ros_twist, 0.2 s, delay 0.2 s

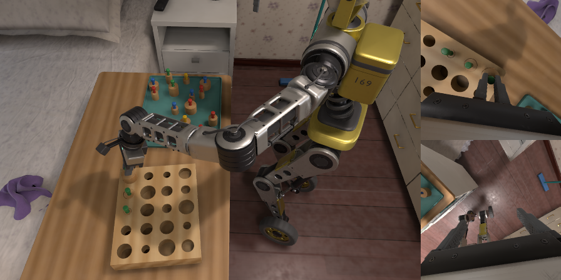R 379 -270 250, 0 0 -100, 0 -100 0, 110. L 471 555 105, 20 24 -95, 77 -64 0, 14. Base. Camera 13 878 923, 28 -53 -80, -89 -46 -1

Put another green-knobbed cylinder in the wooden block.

right_twist: {linear: {x: 0.000, y: 0.000, z: 0.000}, angular: {x: 0.00, y: 0.00, z: 0.00}}
right_gripper: {position: 0.110}
left_twist: {linear: {x: -0.001, y: -0.001, z: -0.039}, angular: {x: 0.00, y: 0.00, z: 0.00}}
left_gripper: {position: 0.000}
cmd_vel: {linear: {x: 0.000, y: 0.000}, angular: {z: 0.00}}
